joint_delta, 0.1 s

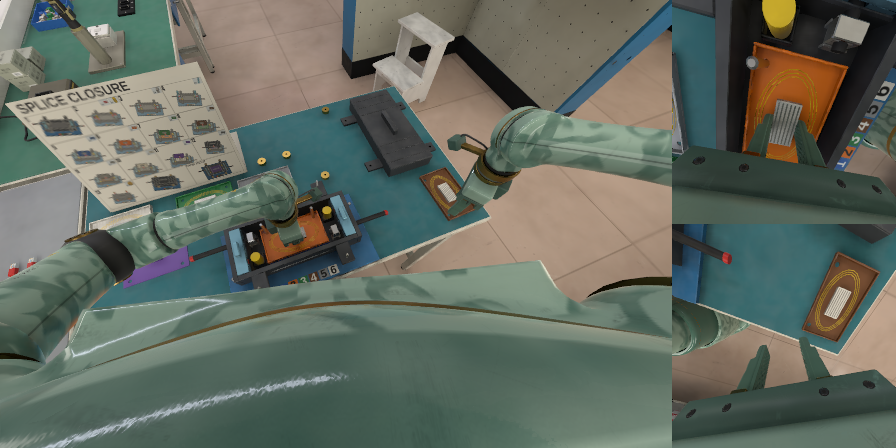R joints 69 74 -89 127 96 -90 31, 335 -324 146, 1 0 -100, 77 -64 1, 42. L joints 44 27 -76 109 81 -112 37, 335 86 45, 0 0 -100, -97 -26 0, 31. Torso joints 402. Base. Camera 104 -6 615, 40 -4 -92, -10 -99 0

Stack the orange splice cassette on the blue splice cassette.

L501500500500501499501511 B500500500
